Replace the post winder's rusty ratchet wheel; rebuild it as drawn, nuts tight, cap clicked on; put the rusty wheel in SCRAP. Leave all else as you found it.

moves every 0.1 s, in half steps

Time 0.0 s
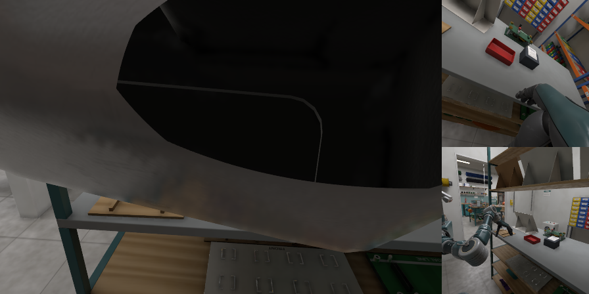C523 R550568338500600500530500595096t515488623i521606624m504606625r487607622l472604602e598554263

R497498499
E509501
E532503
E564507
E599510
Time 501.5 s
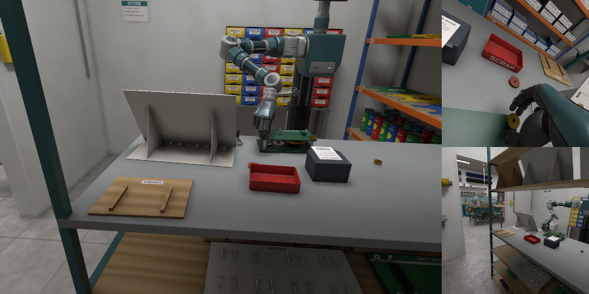C523 R552593505500600500466500406030t515524624i524570625m506569625r490540566l478539560e514512588

R500498502498412500500
R498498500498440500500t500504500i500496500m500496500e489492527
Ri500496500m501500500
R500498500500522498500i499500500m500499499
R502500502500564498500t501521494i498493498m500491497r500500498l501501498
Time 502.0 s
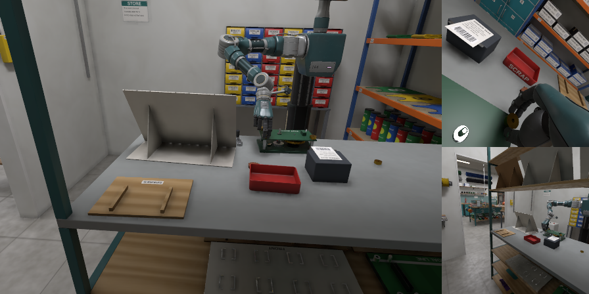C523 R551593505500600500488500401023t515528625i524566625m506566625r490540566l478539560e512511595

R502498500500592498500t503535485i498486495m499484493r500500497
R502498498500606500500t505536483i498483494m499483493l501500497
R502498498500612500500t505534485i498483494r500500497l501500497
R500496498500614500500t505530487i498485495m499486494r500500497e549504410
R500496498500616500500t505526490i498489497m500488496r500500497l500500498
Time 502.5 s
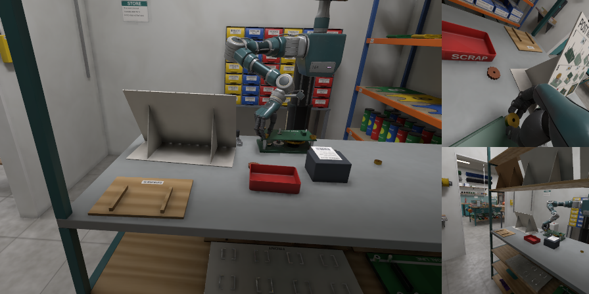C523 R552593505501600499412501452018t514530624i525563624m506563624r490540562l479539555e520513577

R500496498500616500500t504520493i498492498m500491497r500500497l500500498
R500498500500616500500t504515496i498495499m500494498l500500498
R500498500502616500500t504510497i499497499m500495498r500501497l500501498
R500498500502616500500t504508498i499498499m500497499l500501498
R502498502500616500500t504506499i499499500m500498500e546512456
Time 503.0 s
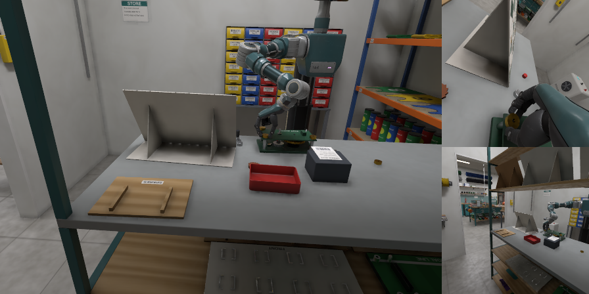C523 R552593505500600499414501550020t514529624i524564625m506564625r490541558l478540552e533518561

R502498502500616498500t504508498m500497499r500501499l500501499e540498464
R500498502500616498500t504513497i499495499m500495498r500502499
R500498500500616498500t503515496i499493498m500493498
R500498502500614498500i499492498m500492497
R500498502500614498500
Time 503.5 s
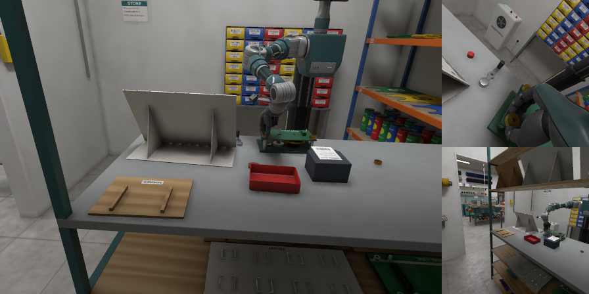C523 R552593505500600499498501600020t515530624i523565625m506564625r490543557l478541551e540521555

R502498502500616498500t504513496i499493498r499501499
R502498502498616498500t504512497m500493498l500501499e468508530
R500498504498616498500i499494498
R500498504498616498500t506511497m500494498
R500498502498616498500t507510498i499495499m500495498
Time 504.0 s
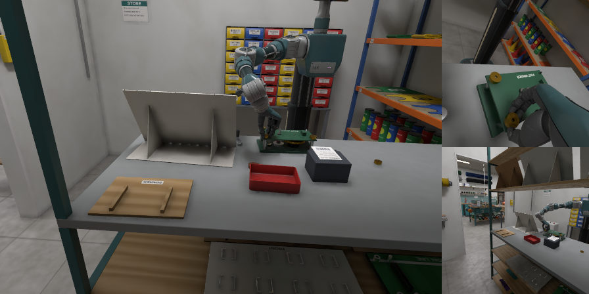C523 R552593505500600499584501554019t511530624i524564625m506564625r489543556l478542551e530523565

R500498502498618498500t509509498i499496499
R498498504498618498500i499496499
R498498506500616498500t509507499i499496499m500499500
R500496504498616498500i499495499l501499501
R502496504496600496500t507508498m500495498
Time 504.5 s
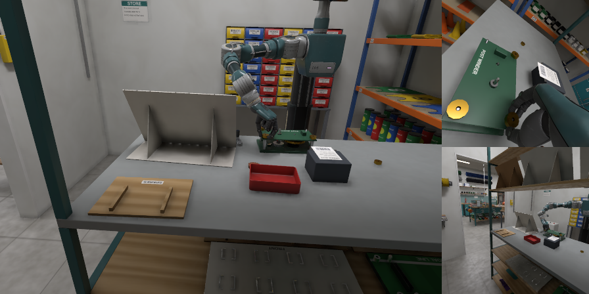C523 R552593505499600501590501457020t515530624i524565625m506565626r489543556l478542551e515520587

R502496502496558496500t506508498i498495499
Rt503506499i499497499m500494498r500499500
Rr500499501
Rt502508498i499494498
Rt501515496i499492498m500494498
Rt501522493i498489497m499491496
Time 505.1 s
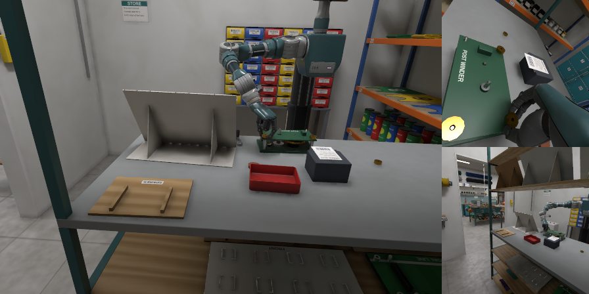C523 R551593505501600499582499443019t517529625i524565625m506563625r490542557l478541552e513518592

R502498502500512500500i498488496
R502498502500538500500m500490496r500501499
R502498502500560500500t503524492i498487496m500489496
R502496502498552500500t504526490i498486496m500488495l500501499
R502496500498528500500t507527490m499487494
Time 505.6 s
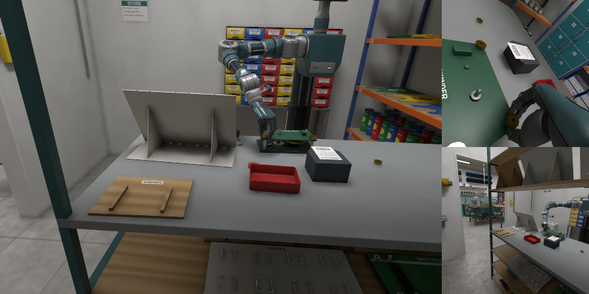C523 R552593505500600499559499419018t511530624i524563625m506563625r490543556l478542551e511517597

Rt505513496i499494498m500493497
R500498500t502500500i500501500m500499500l500499501
Rt502499500i500502500m500501500
Rt502499500i500503500m500502500
R502498502t501499500i499503500m500502500
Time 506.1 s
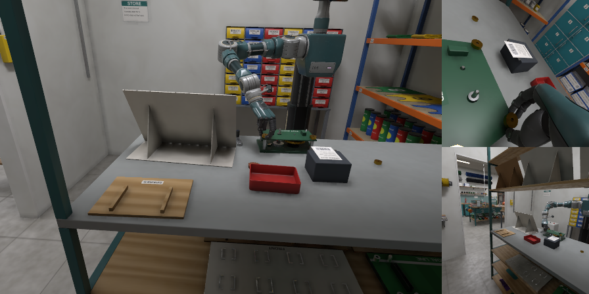C523 R551593505500600499558499418023t512527624i524566625m507565625r490543556l478541552e511517597

Rt501497500i499503500m500503500
Rt502493500i500507500m500506500r500498504l501499502
Rt502495500i500505500m500506500r500499504l501498503
Ri500502500r500499504l501499505
Rr500497504
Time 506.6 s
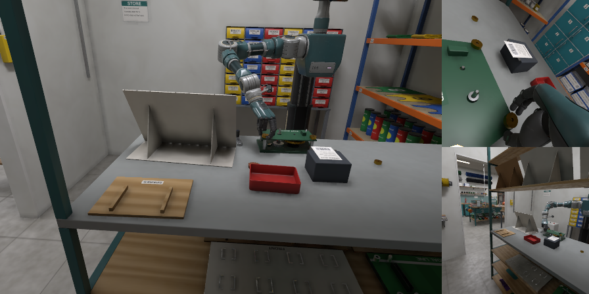C523 R551592505500600499558499418035t514522624i523572625m507572626r490542561l478539556e511516597

Rr500498504l501500504
Rr500499504
Rr500500502l500500502
Rr500500502
Rl500500501
R502492502
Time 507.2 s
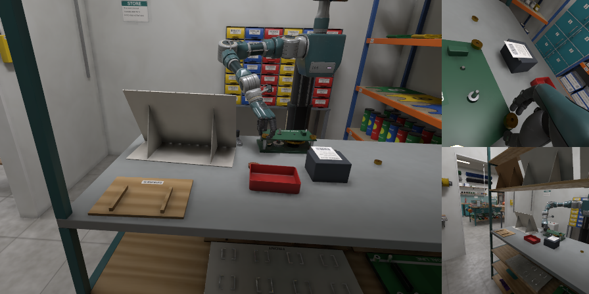C523 R551592505500600499558499418035t514522624i523571625m507572626r490540566l478539559e511517597

R504480502
R510464503500492500500
R518452501500480500500
R536458494500456500500
R559478489500426502500
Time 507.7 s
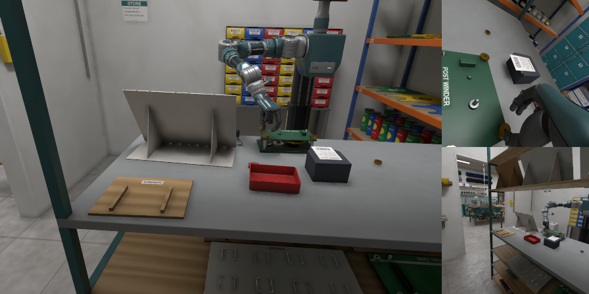C523 R556584504500600499575499433035t514522624i523571625m507572626r490540566l478539560e511516596

R577494484500404502500
R583498484502394500500e552520395
R585498484502392500500e566516387
R583496484500392500500
R583500486500392502500
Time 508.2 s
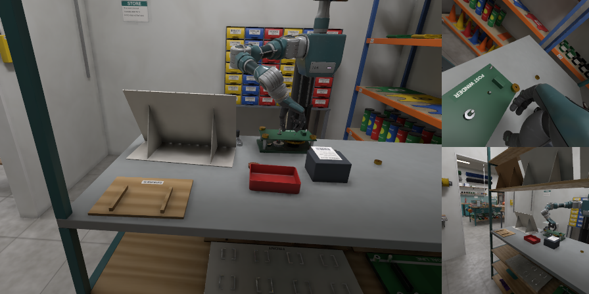C523 R577583499501600500598499522035t514522624i523571625m507572626r490540566l478539560e526520569

R583498486500392502500
R585498486500392502500
R583498486500392502500
R583500486500392502500
R581498484498392502500
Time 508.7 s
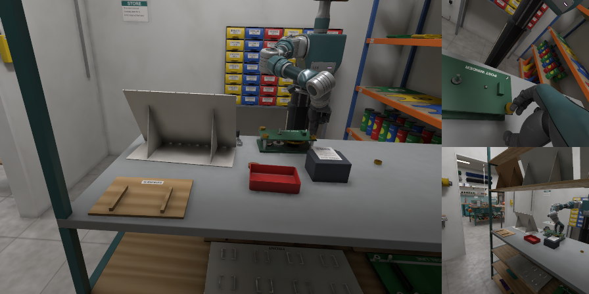C523 R599583495502600500536500593035t514522624i523571625m507572626r490540566l478539560e557522545

R583498486498392504500e643482447
R583498486498392504500e640468461
R581498484498392504500e633466475
R579496484498392502500
R581496484498392502500
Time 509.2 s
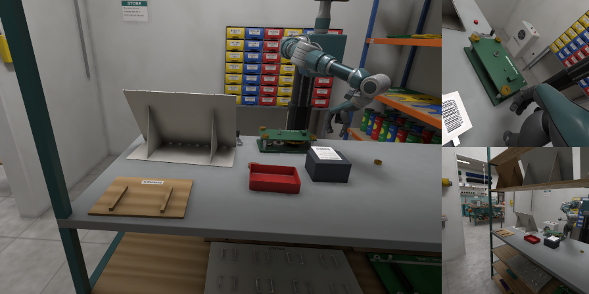C523 R620583491501600500443501582035t514522624i523571625m507572626r490540566l478539560e590515536

R583498484498392502500
R583500486500392502500
R581500486500392502500
R581500486498392502500
R583498484498392500500
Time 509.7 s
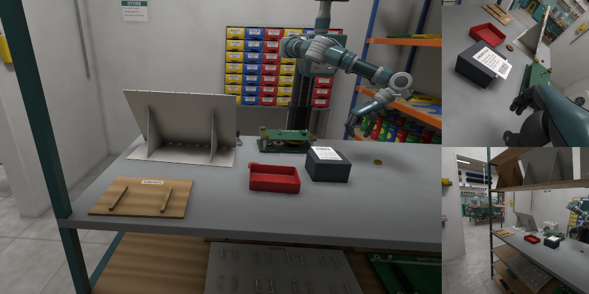C523 R641583486500600500400500499035t514522624i523571625m507572626r490540566l478539560e605510537

R583498484500392500500
R581500486500392500500
R573508488498392500500
R559520489498394500500e450538491
R542536492498394500500e430550490
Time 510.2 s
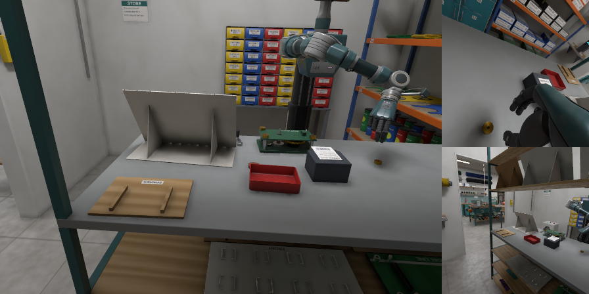C523 R659586483499600500444499417035t515522624i523571625m507572626r490540566l478539560e603507537

R522556495500394498500
R510560499500398498500
R502562502500410498500
R500550502498430498500
R500536504498452498500
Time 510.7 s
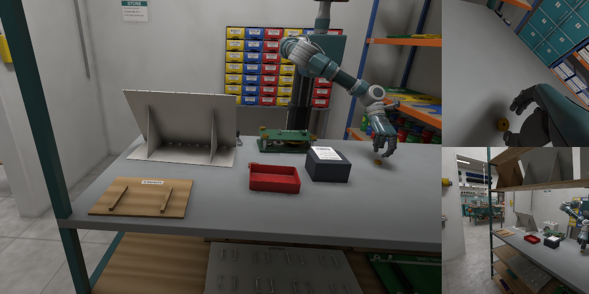C523 R661600482499600499520499402035t515522624i523571625m507572626r490540566l478539560e588514536

R500518502500474498500
R500508502500490498500
hold
hold
R502498502
R502502502
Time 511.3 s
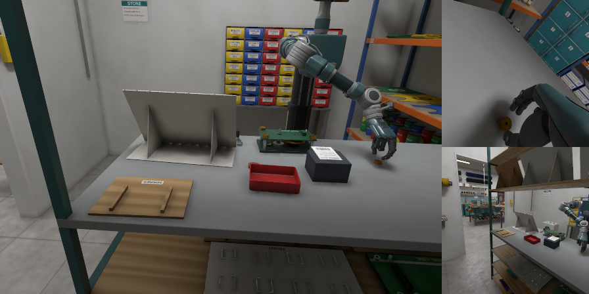C523 R661602482500600499527499404035t515522624i523571625m507572626r490540566l478539560e586516536

R502508502
R502518502
R500528502
R500528502t500505500i500496500m500494500
R500522502
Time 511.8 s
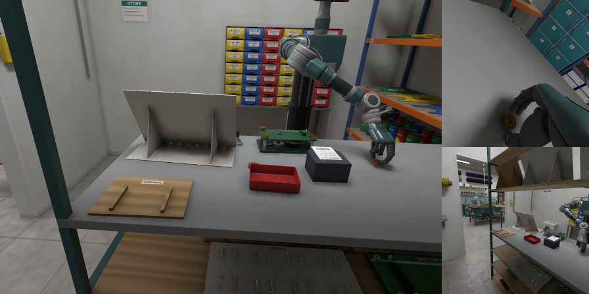C523 R661607482500600499527499404033t515522624i523570625m507571626r490540566l478539560e587519537

R502512502t500505500i500496500m500494500
Rt500505500i500496500m500495500
R502500502t500504500i500496500
Rt501507498i500497499m500496498
Rt502520493i499492497m499490495r500501498l501500497
